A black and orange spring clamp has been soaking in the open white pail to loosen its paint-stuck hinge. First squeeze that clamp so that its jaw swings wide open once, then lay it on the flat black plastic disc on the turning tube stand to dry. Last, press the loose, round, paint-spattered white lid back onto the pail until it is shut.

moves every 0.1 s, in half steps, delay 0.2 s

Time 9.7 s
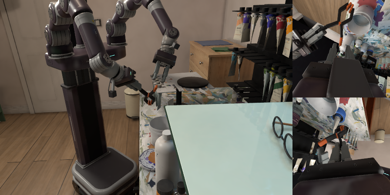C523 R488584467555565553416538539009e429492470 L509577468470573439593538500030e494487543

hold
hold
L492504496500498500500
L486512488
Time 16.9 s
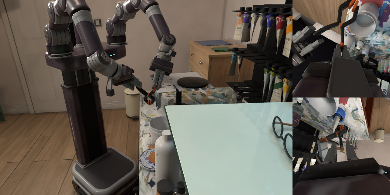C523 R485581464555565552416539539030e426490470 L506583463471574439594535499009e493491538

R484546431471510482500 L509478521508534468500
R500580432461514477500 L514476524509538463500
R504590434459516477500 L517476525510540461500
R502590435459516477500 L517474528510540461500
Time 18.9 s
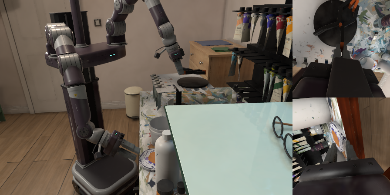C523 R485641423587547487453588507030e419553460 L544587517536593500506498400009e492479549

L499512506
hold
hold
L498498501502500499500
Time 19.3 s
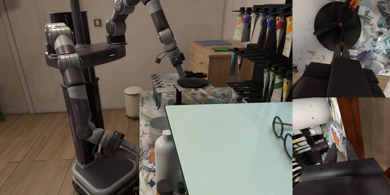C523 R485641423587547487453588507030e419552460 L544591518537593501504499400009e494481548

hold
hold
R500498503500500500540 L495506504500500503500
R500498503500500500540 L494516505499500506500
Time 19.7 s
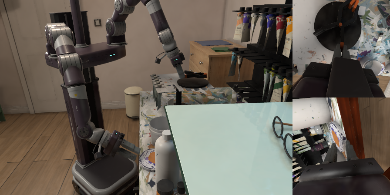C523 R485641423587547487453588507030e419553460 L544591518537593502504500400009e494481548

R500498503500500500540 L494520505499500506500
R500496503500500500535 L494518502
L497516502500500503500
R498498501 L497512502
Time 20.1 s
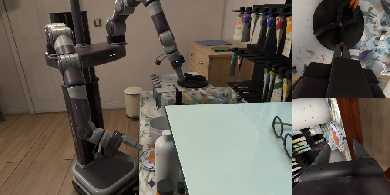C523 R485641423587547487453588508094e419552460 L543595519534594502504500400009e495484547

hold
hold
hold
hold
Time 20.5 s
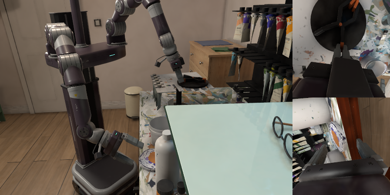C523 R485641423587547487453588508094e419553460 L543596518534594501504500400009e496485547

hold
Re497508505
R501500502 L498502504500500500517
R504510502
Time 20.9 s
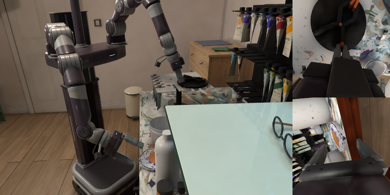C523 R485641423587547487453588508094e419553460 L543596518534594501504500400009e496485546

R508524501
R511538501
R514546502497500500500 L498496501
R511540501 L497484502
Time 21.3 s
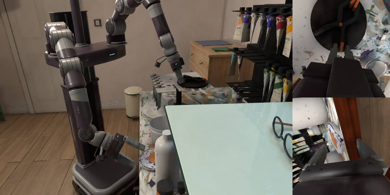C523 R487647423587547487453588508094e419560463 L543597519534594501504500400026e496485546

R508528501 L494470502
R504520502 L491456502
R500496503500500500500 L500498503
L502518503
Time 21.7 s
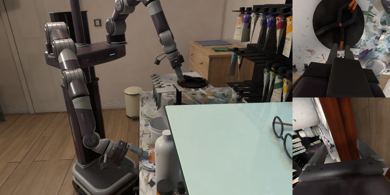C523 R489654423587547487453588507094e417573468 L542591519534594501504500400026e494480548

R500494500
L498500501
hold
hold
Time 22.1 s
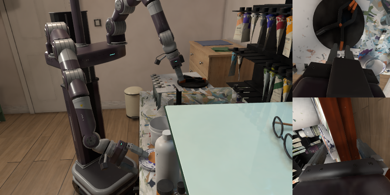C523 R489653423587547487453588507094e418571467 L543593519534594502504500400026e495482547

hold
Re503496495 L500498503e498504501
R500496503e505492491 Le497506502
Re507488487 Le495508507
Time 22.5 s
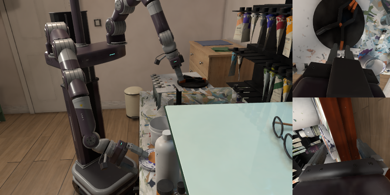C523 R489653423587547487453588507094e418570467 L542593519534594501504500400026e495482547

Re507488487 L498496501e493510508
Re506490488 Le493510508
R498494501e504494492 Le495510507
Re502496496 Le497508505
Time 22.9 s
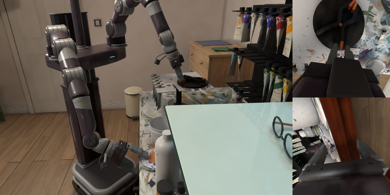C523 R489653423587547487453588507094e420567464 L542593519534594501504500400026e493484549

Re502498496 Le500506503
R500498503e500500497 L500498503e500504503
Re502502499 Le500504503
Re502500499 Le500504500
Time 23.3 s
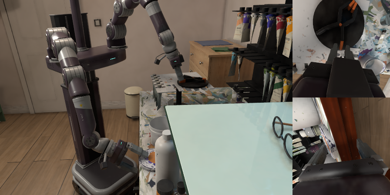C523 R489653423587547487453588507094e420566463 L542593519534594501504500400026e492485550

Re500500500 Le500504500
Re500502500 Le500504500
Re500502500 Le500504500
hold
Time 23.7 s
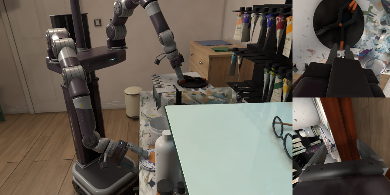C523 R489653423587547487453588507094e420566462 L542593519534594501504500400026e492485550

hold
hold
hold
hold
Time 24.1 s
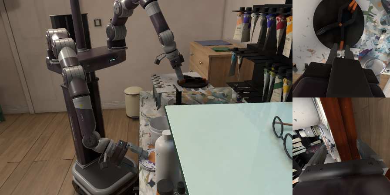C523 R489653423587547487453588507094e420566462 L542593519534594501504500400026e492486551

hold
hold
hold
hold
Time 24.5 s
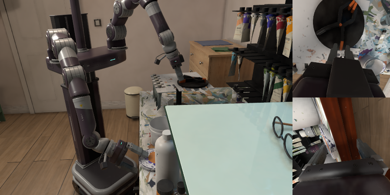C523 R489653423587547487453588507094e420566462 L542593519534594502504500400026e492486551

hold
hold
hold
hold
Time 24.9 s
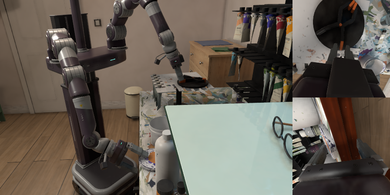C523 R489653423587547487453588507094e420566462 L542593519534594501504500400026e492486551

hold
hold
R500496503e502498499 Le498504501
Re503496495 L500496503e497506502
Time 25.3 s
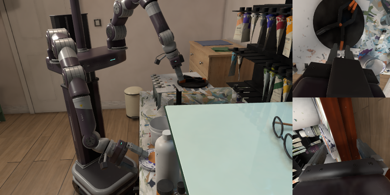C523 R489653423587547487453588507094e420566462 L542593519534594501504500400026e492486551

Re504496492 Le495508507
R498496501e504496492 Le492514509
Re504494492 Le492516509
Re504496492 Le493514508
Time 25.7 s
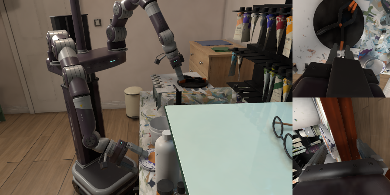C523 R489652423587547487453588507094e421565461 L542593519534594501504500400026e490487552

Re503498495 Le495512507
Re502500496 Le497512505
Re502500499 L498498501e497510505
Re502500499 Le497510502
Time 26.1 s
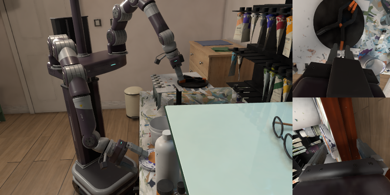C523 R489652423587547487453588507094e422564459 L542593519534594501504500400026e488490554

Re502500499 Le498508501
Re502500499 Le500508503
Re500502500 Le500508503
Re500502500 Le500508503
